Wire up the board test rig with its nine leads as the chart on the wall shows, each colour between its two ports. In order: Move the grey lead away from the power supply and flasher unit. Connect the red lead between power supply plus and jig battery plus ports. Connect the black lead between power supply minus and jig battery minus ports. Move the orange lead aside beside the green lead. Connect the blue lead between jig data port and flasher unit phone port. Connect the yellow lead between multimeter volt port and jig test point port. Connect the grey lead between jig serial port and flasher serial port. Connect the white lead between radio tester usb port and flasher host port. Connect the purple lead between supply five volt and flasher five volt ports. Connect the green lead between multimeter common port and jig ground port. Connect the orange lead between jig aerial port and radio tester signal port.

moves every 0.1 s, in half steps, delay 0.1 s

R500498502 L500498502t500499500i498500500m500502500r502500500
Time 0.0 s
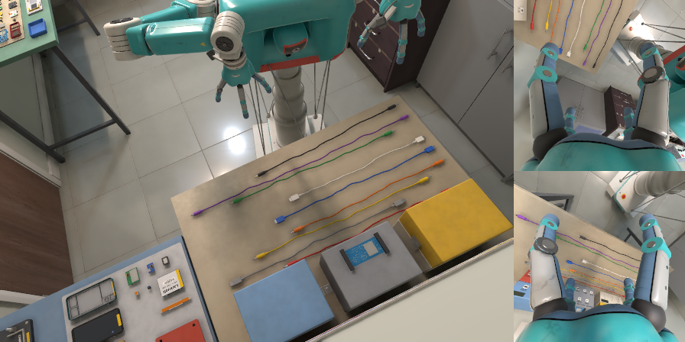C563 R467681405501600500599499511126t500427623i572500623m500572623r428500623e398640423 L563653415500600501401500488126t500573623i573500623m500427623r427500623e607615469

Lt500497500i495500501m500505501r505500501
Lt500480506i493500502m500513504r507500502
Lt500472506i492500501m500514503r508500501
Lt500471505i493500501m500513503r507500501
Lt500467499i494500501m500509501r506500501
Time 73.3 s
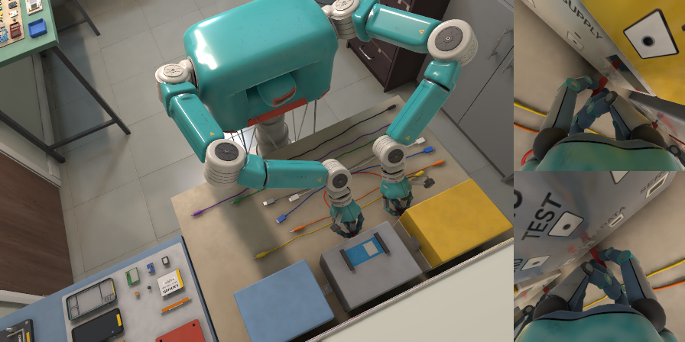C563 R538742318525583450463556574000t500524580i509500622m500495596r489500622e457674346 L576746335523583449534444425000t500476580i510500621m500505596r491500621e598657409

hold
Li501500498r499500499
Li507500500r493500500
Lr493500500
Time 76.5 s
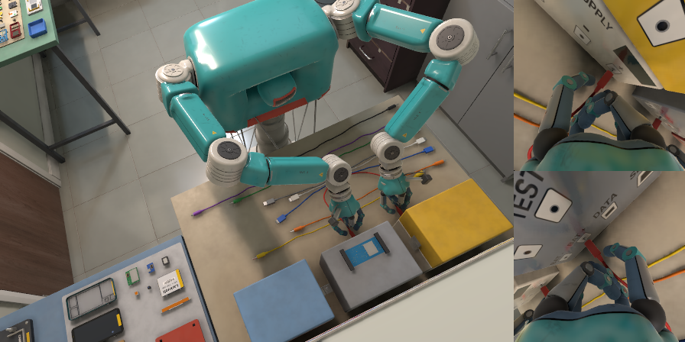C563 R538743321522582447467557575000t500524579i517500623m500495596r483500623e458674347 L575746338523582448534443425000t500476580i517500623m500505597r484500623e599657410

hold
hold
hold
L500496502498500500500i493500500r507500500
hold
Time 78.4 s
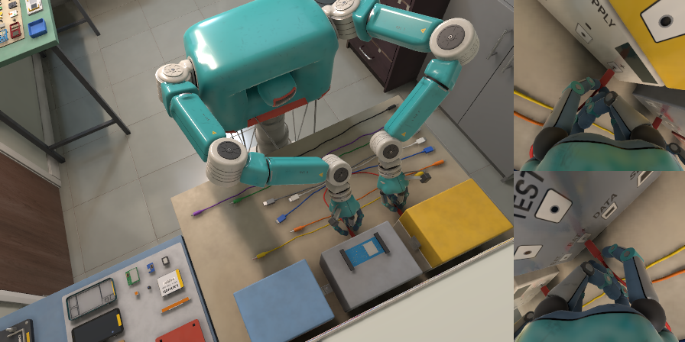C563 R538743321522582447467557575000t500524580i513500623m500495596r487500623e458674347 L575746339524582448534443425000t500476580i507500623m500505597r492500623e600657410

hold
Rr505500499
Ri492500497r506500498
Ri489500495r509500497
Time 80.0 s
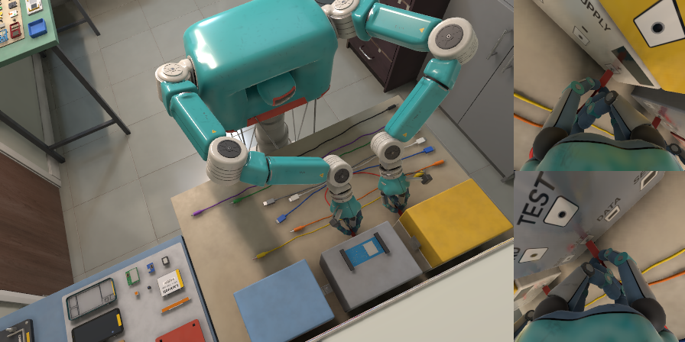C563 R538742320522582448467557575000t500524580i508500624m500495596r493500624e459674347 L575745338523582448534443425000t500476579i507500623m500505596r493500623e599657409

R507500483i493500495r506500495 L511498483i493500495r507500496
R507502481i490500494r509500494 L511500483i491500494r510500495
R505502481i487500493r511500494 L509502481i488500494r511500494
R501498480i488500495 L507500481r512500494
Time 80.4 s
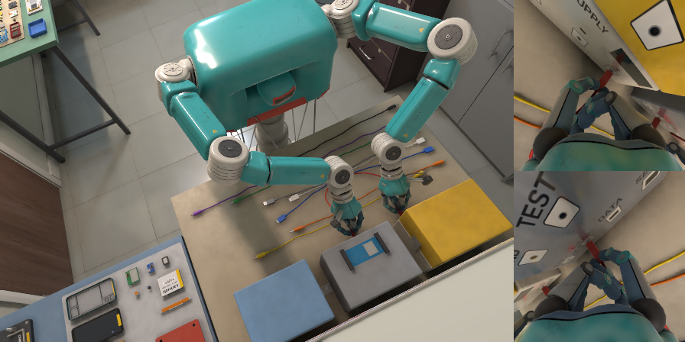C563 R539743320522582448467557576000t500524579i508500622m500495596r492500622e459675347 L575745337523582448534443425000t500476580i508500622m500505597r493500623e599658409

L504498486
hold
R504498488 L508496489
hold
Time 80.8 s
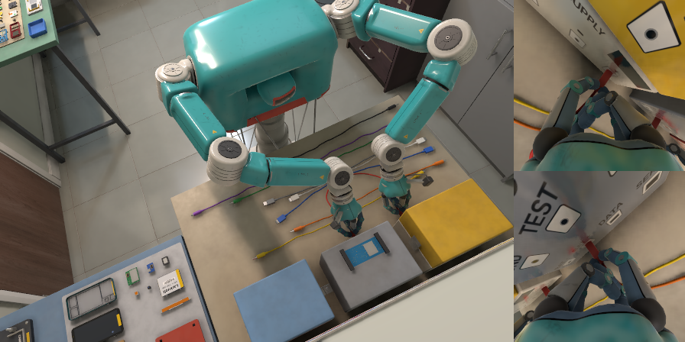C563 R539743319522582447467557575000t500524580i507500623m500495596r492500622e459675347 L576746336523582448534443425000t500476580i508500623m500505596r494500623e598658409

hold
hold
R503498492 L505498493
R501498496 L503498496
R500498500 L502498498
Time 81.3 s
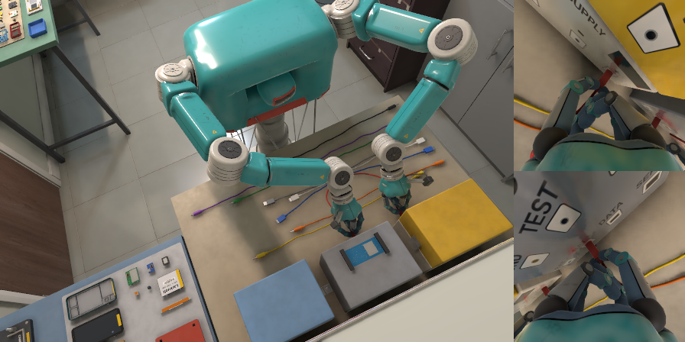C563 R539743319522582447467557575000t500524580i508500623m500495596r492500622e459675347 L576745337523582448533443425000t500476580i508500623m500505596r493500623e599658409

R500498502 L500498502
Ri496500498r505500499
Ri494500496r508500498
R500496502i491500496r509500498 Li495500498r503500499
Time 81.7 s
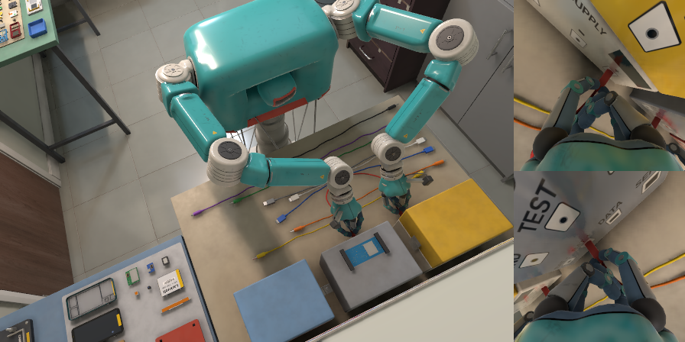C563 R539743319522582447467557575000t500524580i508500623m500495596r492500624e459674347 L576745337524582448534442425000t500476580i508500623m500505596r493500623e599657409

Ri489500494r511500496 Li492500497r504500498
Ri486500493r513500494 Li501500498r496500499
Ri485500492r513500493 Li507500500r493500500
Lr493500500
Li507500499r493500500
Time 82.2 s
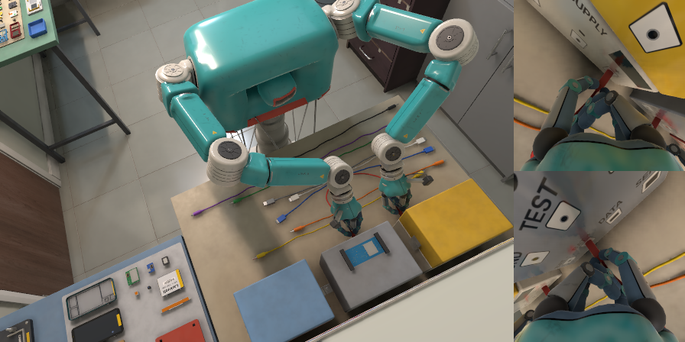C563 R539742320522582447467557575000t500524580i508500624m500495596r493500624e459674347 L576745337524582448534442425000t500476579i511500623m500505596r489500623e599658409

Li503500500r498500500
Li500500501r501500500
Li498500501
hold
hold
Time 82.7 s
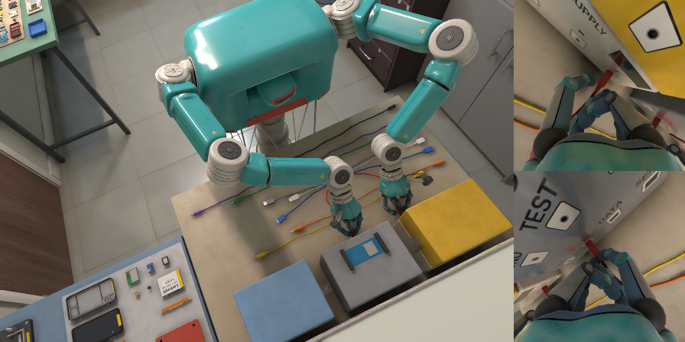C563 R539742320522582447467557575000t500524580i508500624m500495596r493500625e459674347 L576746337524582448534442425000t500476580i515500624m500505596r486500623e599658409

hold
Ri506500500r494500500
Ri507500500r493500500
Ri507500500r493500500
Ri506500500r492500501
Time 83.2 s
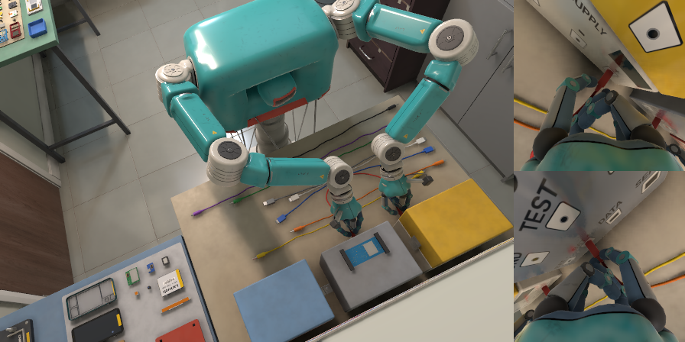C563 R538742319522582447467557575000t500524580i511500623m500495596r490500624e459674347 L576746337524582448534442425000t500476579i513500623m500505596r487500623e599658409

Ri501500500r498500500 L500496502
Ri499500500r501500500
Ri498500500r502500499
Rr502500499
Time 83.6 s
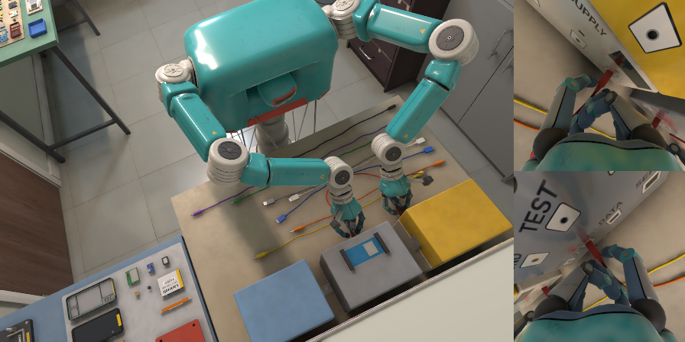C563 R539742319522582447467557575000t500524579i514500624m500495596r486500624e459674347 L576745337524582448534442425000t500476580i513500623m500505597r487500623e599658409

hold
hold
R491488517e500480500 L491486521
R484476536e492468497 L481474544
R477462555 L474460563500498500500
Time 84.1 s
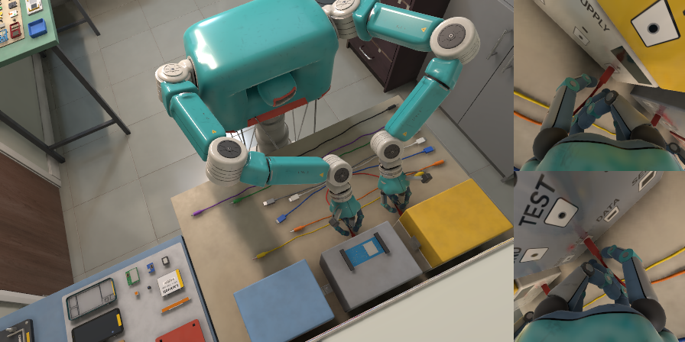C563 R538741322522582447467557575000t500524580i513500624m500495596r487500624e459673347 L574744340524582448534442425000t500476579i513500623m500505596r487500623e599656410

R472460565500504498500 L473458575500494500500
R471464558500514498500 L482464566500484500500
R470474550500522500500 L492476553500472500500
R474482537500526500500 L500484542500466500500e488488496
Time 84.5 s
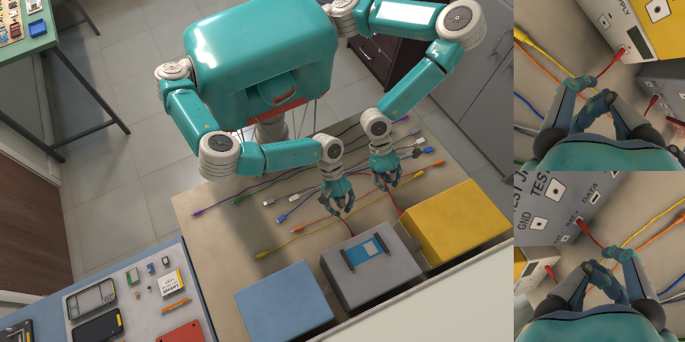C563 R531734334519582445473558577000t500524579i513500624m500495596r487500624e456665346 L570736354528582450540442429000t500476580i513500623m500505597r487500623e602650415

R478488527500528500500 L503488537500466500500e485490494
R478490525502530502500 L503488537500464500500
R478490523502530502500e515492510 L503488535500464500500
R478492523500530500500e513490510 L503490535500466500500
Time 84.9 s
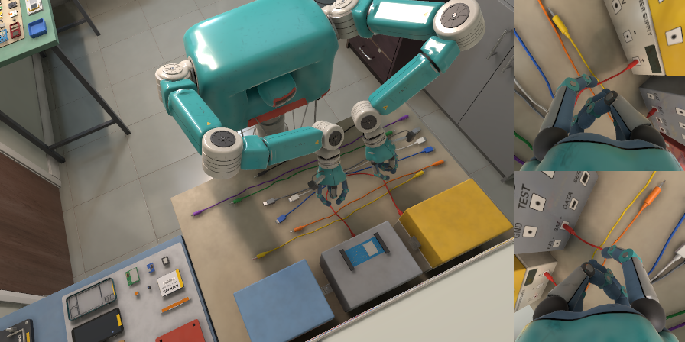C563 R526732340507582443490557581000t500524580i513500624m500495596r487500624e458664347 L571734362540582459558442442000t500476580i513500623m500505596r487500623e600648414

R476492523500530500500 L503490537500466500500
R476494525500530500500 L505490537502466500500
R476494527500530500500 L506492539502466500500
R473496528500530500500 L506496543500466500500
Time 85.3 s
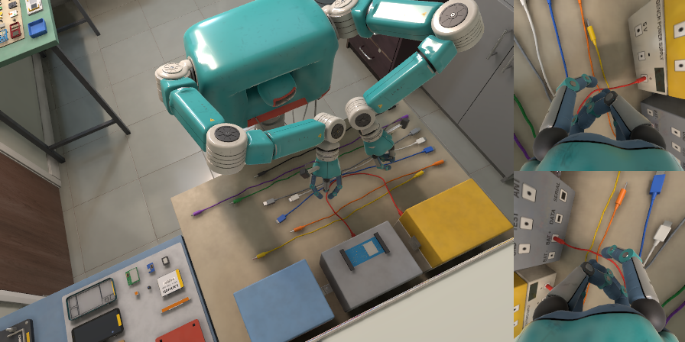C563 R520731345494582443510557581000t500524580i513500624m500495596r487500624e461663349 L572732370549582471571443459000t500476580i513500623m500505597r487500623e598647413

R471498530500530500500 L505500547500466500500
R469500530500530500500 L507502550500466500500
R467502529500530502500 L507502550500466500500
R469502532500530502500e507492507 L507500548500466500500
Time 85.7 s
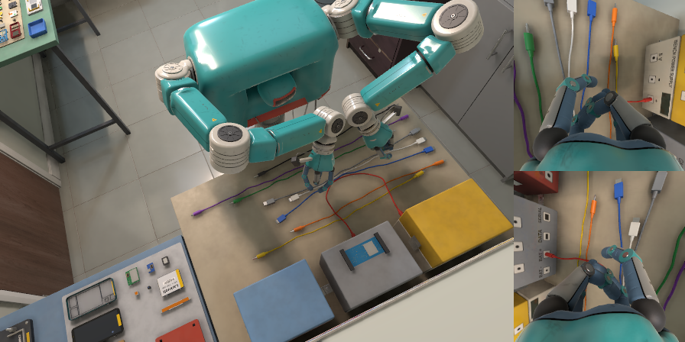C563 R513731351481582446528558577000t500524580i513500624m500495596r487500624e462664350 L573733381555582485579443479000t500476580i513500623m500505596r487500623e598648413

R469502532500530500500e510480512 L509500550500464500500
R469500532500530500500e505486507 L509502550500466500500
R467500531500530500500e505486507 L507502550500466500500
R467502529502528500500e507482509 L507502548500466500500
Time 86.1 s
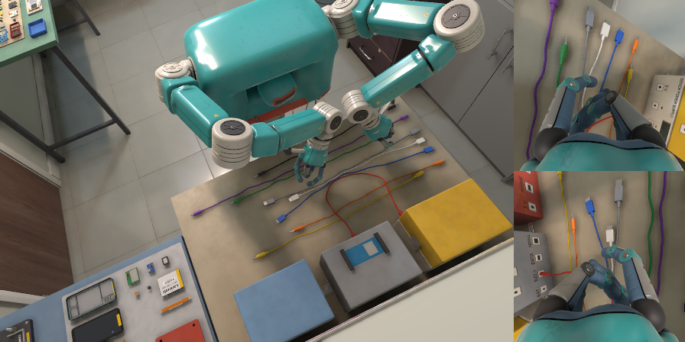C563 R506732358469582452545558568000t500524580i513500624m500495596r487500624e464661352 L575734392557582500582443501000t500476579i513500623m500505596r487500623e600649414

R467502529502530500500e503490505 L509502550500466500500
R469500532500530500500 L509502550502464500500
R467502531500530500500 L509502548502466500500
R467502531500530500500 L509502550500466500500
